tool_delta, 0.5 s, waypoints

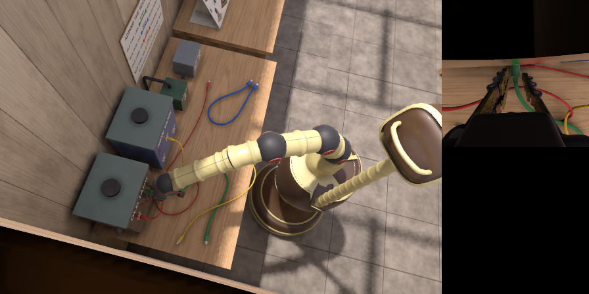R -213 1389 301, -24 97 7, 25 0 97, 30. Base. Camera 1454, 5 93 36, 100 -5 0

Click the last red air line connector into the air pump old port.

R479529422497509508500 B500500500
